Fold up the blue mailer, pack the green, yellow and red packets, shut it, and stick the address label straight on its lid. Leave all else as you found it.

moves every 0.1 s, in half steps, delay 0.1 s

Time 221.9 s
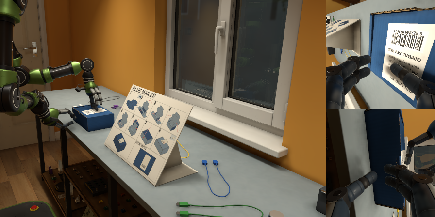C515 R385610614564534569529406519011t500486645i512514646m488514646e364552497 L415595632543566438463575554035t500527646i512476647m488476647e317557631

L498470502t500502500
Lt500496499
Lt500494499
Lt500495499
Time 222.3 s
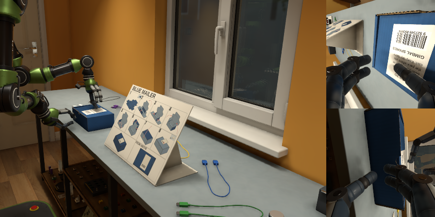C515 R385610615564534569529406519011t500486645i512514646m488514646e364552497 L415591632543566438463575554036t500528646i512476647m488476647e318557631

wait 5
L498498500
hold
hold
L472500482
L447502466
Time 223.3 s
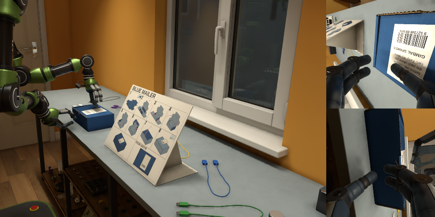C515 R385610615564534569529406519011t500486645i512514646m488514646e364552497 L415590632543566438463575554033t500526646i512476647m488476647e317557631

L428516453
L430526453
L448534466
L470534481
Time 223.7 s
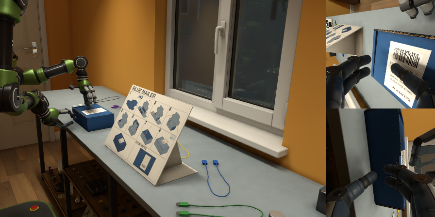C515 R385610614564534569529406519011t500486645i512514646m488514646e364552497 L405594625543566438463575554033t500526646i512476647m488476647e306559627

L487526492
hold
L498508498
L498504498t500504501
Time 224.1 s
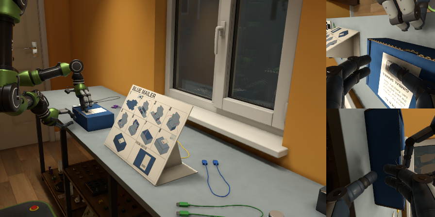C515 R385610615564534569529406519011t500486645i512514646m488514646e364552497 L403596624543566438463575554029t500522645i512476647m488476647e304559626

L498494498t500505501
L498484498t500506501
L500468498t500506501
L500458498t500505501
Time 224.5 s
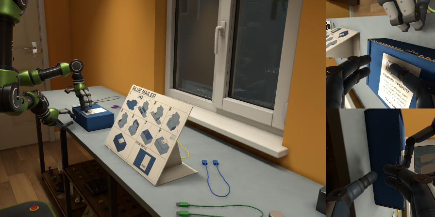C515 R385610615564534569529406519011t500486645i512514646m488514646e364552497 L403594624543566438463575554034t500527645i512476647m488476647e304559626

L500462500t500501500
Lt500498500
hold
hold
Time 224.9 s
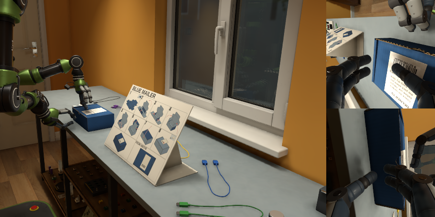C515 R385610615564534569529406519011t500486645i512514646m488514646e364552497 L404590624543566438463575554033t500526646i512476647m488476647e305559627

hold
R512470490494486501500t500495500i500505500m500505500 L531482525505500497500
R524442477490472502500t500486500i500513500m500513500 L563468554509500495500
R537420467486462502500t500480500i500520500m500520500 L593466583518500491500
R546412464484458502500 L603480598524498487500
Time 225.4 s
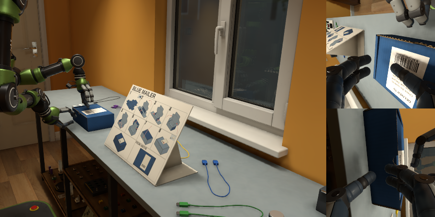C515 R387606613559537572528407525026t500478645i512521646m488521646e358550491 L409588628544567439464575556033t500526646i512476647m488476647e313558629

R554414466486458502500t500490500 L603494607530498486500
R560416466486460502500 L603504610533498485500
R564422467486462502500 L600508612535496483500
R570426468488464502500 L600510612537496481500
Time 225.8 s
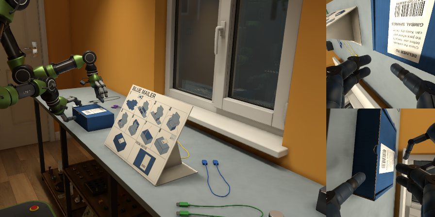C515 R396593607541544579523410538052t500465645i512534646m488534646e338548493 L425587645549571450469568566033t500526646i512476647m488476647e326554635

R576432467488464502500 L602512612537496481500
R580436466488466502500 L602512612537496481500
R582436466488466502500 L602512612537496481500
R582438464488468500500 L602512612537496481500
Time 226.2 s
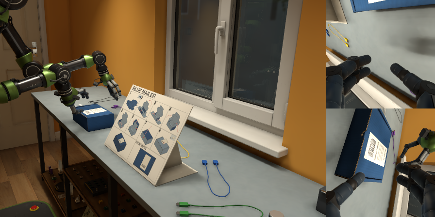C515 R409581602523551583515414549053t500465645i512534646m488534646e332553511 L444589665557575466474556579033t500526646i512476647m488476647e337549640

R580438464488468502500 L603512610537498481500
R576442465488470502500 L601512610537498481500
R556456474490478500500 L601512610537498481500
L595510605535496481500
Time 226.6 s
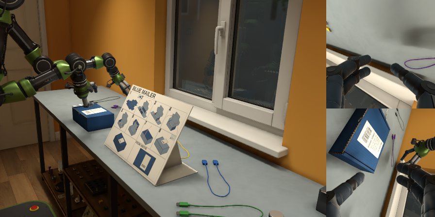C515 R419573597511556582508417555053t500465645i512534646m488534646e344558526 L458591681563575479477544587033t500526646i512476647m488476647e348542645

L569506577526496486500
L538502544
R498498500500500500500
R498498500
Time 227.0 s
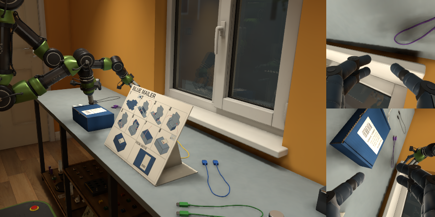C515 R422572596508557581505418557053t500465645i512534646m488534646e346559527 L469592693568572490479533592033t500526646i512476647m488476647e355535649

hold
hold
hold
R498508500e502510500 L498508498e502508500
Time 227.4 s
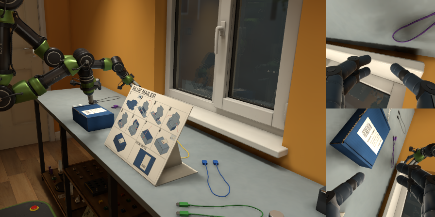C515 R422572596508557582506418557053t500465645i512534646m488534646e346559527 L469593693569572490478533592033t500526646i512476647m488476647e355535649

R498524500e502526500 L498524498e502524500
R498546500e502542500 L498544498e504540501
R498562500e500554500 L498560500e504550503
R498566500e498558500 L498566500e504554503
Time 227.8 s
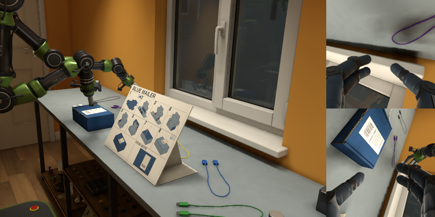C515 R422576596508557582506418557053t500465645i512534646m488534646e346564527 L469597693569572491478533592033t500526646i512476647m488476647e356540649

R498564500e500558500 L498562500e504556503
R498554500e502558500 L498554500e502556500
R498540500e508554503 L498538500e500552500
hold
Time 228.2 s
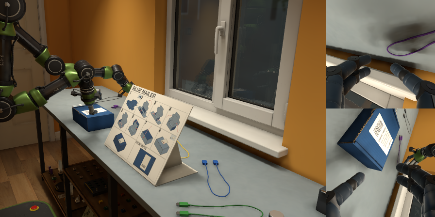C515 R422587596508557582506418557053t500465645i512534646m488534646e346572527 L469608693569572491478533592033t500526646i512476647m488476647e356549649

hold
hold
hold
L500520502
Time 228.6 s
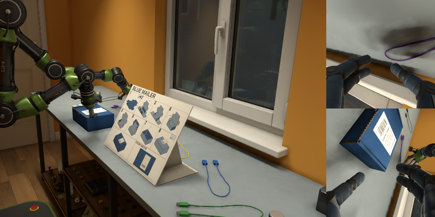C515 R422588596508557582506418557053t500465645i512534646m488534646e346575527 L469609693569572491478533592033t500526646i512476647m488476647e355551649

L502540502
L501546504
L498540500
L493524495
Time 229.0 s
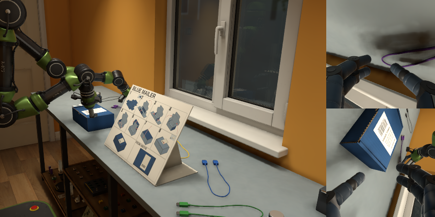C515 R422588596508557582506418557053t500465645i512534646m488534646e346575527 L470615694569572490478533592033t500526646i512476647m488476647e357549650

L488512486
L482502473497500504500
L473502462495498509500
L465500452489496519500
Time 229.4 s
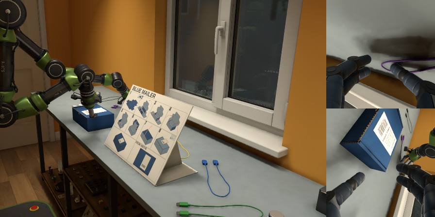C515 R422588596508557582506418557053t500465645i512534646m488534646e346575527 L468616691568573490478533592032t500525645i512476647m488476647e355551648

L458500445486492524500t500501500
L452498444484490528500
L448498444483490530500
L446498445485488530500
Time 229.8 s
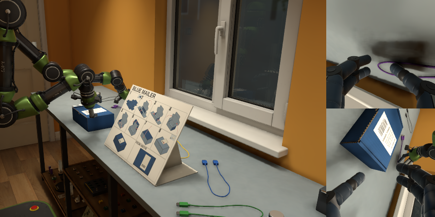C515 R422588596508557582506418557053t500465645i512534646m488534646e346575527 L460615682557581487468536587032t500525645i512476647m488476647e353554645

L443500447487488532500
L441500451489488531500t500502501
L438500452490488529500
L436502456492490525500
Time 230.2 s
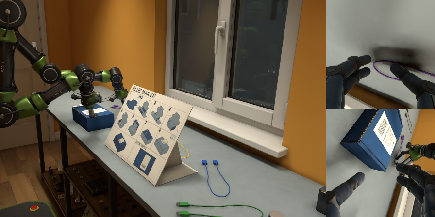C515 R422588596508557582506418557053t500465645i512534646m488534646e346575527 L453615675547587486458536583032t500525645i512476647m488476647e352556642

R498498500 L439502461492490523500
L454502471
L472502484497496510500t500502500
Lt500503500
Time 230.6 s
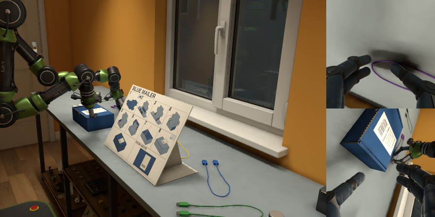C515 R422588596508557582506418557053t500465645i512534646m488534646e346575527 L445615670539591486451533581032t500525645i512476647m488476647e349558640

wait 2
Lt500503501
hold
L500494502
L501484504t500507501i500495500m500495500
L490454511t500517500i500487500m500487500
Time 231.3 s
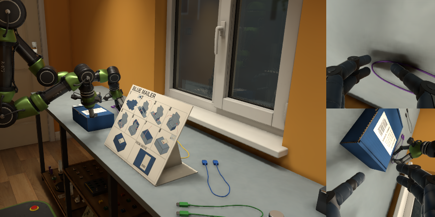C515 R422588596508557582506418557053t500465645i512534646m488534646e346575528 L445615670538591485451533580033t500526646i512476647m488476647e349558640

L476424515498500498500t500519500i500484500m500484500
L446408520497500495500t500511500
L424410523493500491500
L405418528491500491500t500499500
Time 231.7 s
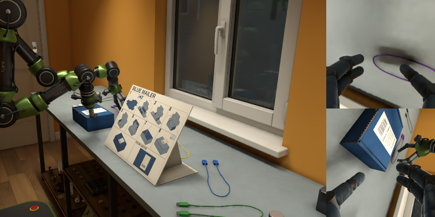C515 R422588596508557582506418557053t500465645i512534646m488534646e346575528 L441605673539591485451535580065t500543646i512461647m488461647e345561641

L396426531492500489500
L392430530492502489500
L390432530492502489500
L390432530491502491500
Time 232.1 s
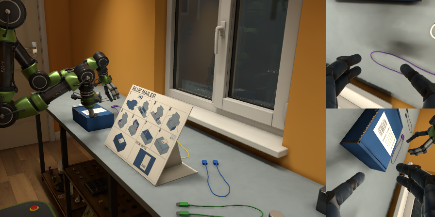C515 R422588596508557582506418557053t500465645i512534646m488534646e346575528 L426593677545587481454541579066t500542646i512459647m488459647e333567641

L390432530491502491500
L390432530491502491500
L397434529491500491500
L424452521495500493500
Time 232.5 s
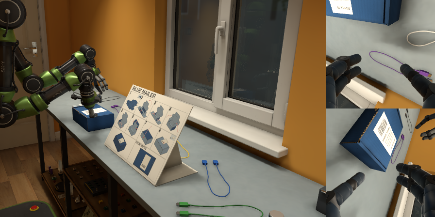C515 R422588596508557582506418557053t500465645i512534646m488534646e346575528 L409583682549584477457547577066t500542646i512459647m488459647e324570642

L456472512497500495500
hold
hold
hold
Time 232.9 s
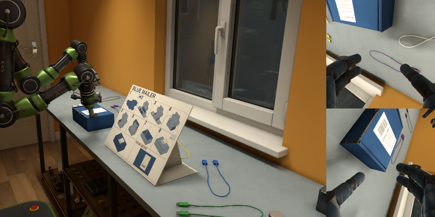C515 R422588596508557582506418557053t500465645i512534646m488534646e346575528 L402578684552582475458550576066t500542646i512459647m488459647e322571642

hold
R498494498 L498494500
R498482498e500484500 L498482500e502482500
R498464498e502466500 L498464500e502464500
R498444500e504450501 L498444500e504448503
